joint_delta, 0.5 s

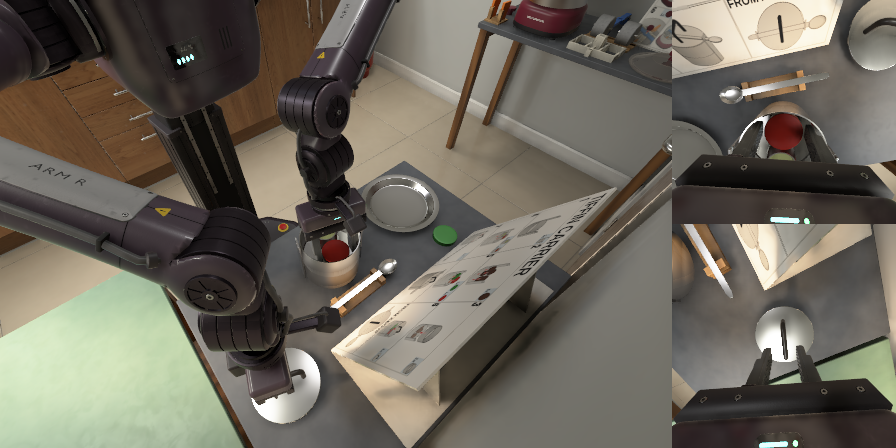R joints 104 33 -126 78 -64 17 -107, 569 -248 90, 0 1 -100, 89 -47 0, 34. L joints 103 4 -118 89 -60 7 -29, 484 -33 93, 11 -5 -99, -41 -91 0, 59. Torso joints 734. Camera 734 -273 612, -44 43 -78, 72 69 -3

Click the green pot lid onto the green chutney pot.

R500500500501500500500500 L520509514513484513503499
